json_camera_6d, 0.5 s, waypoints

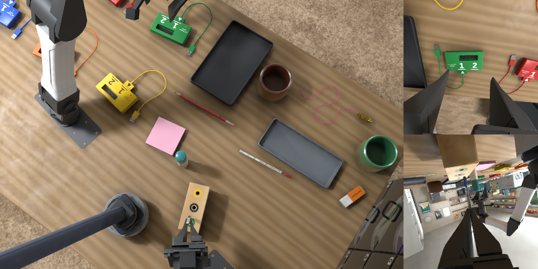R -27 189 855, -3 -84 54, -100 3 -1, 6. L -104 -305 993, 2 23 97, -77 -62 17, 75. Camera 1002, -1 -24 -97
{"right": {"position": [-0.027, 0.189, 0.855], "rotation": [0.009, 0.538, 0.843, -1.000, 0.028, -0.007], "gripper": 0.006}, "left": {"position": [-0.104, -0.305, 0.993], "rotation": [-0.639, 0.751, -0.166, -0.769, -0.618, 0.166], "gripper": 0.075}}

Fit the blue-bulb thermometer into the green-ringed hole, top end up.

{"right": {"position": [-0.027, 0.191, 0.858], "rotation": [0.016, 0.543, 0.840, -0.999, 0.033, -0.002], "gripper": 0.004}, "left": {"position": [-0.104, -0.305, 0.993], "rotation": [-0.639, 0.751, -0.166, -0.769, -0.618, 0.166], "gripper": 0.075}}
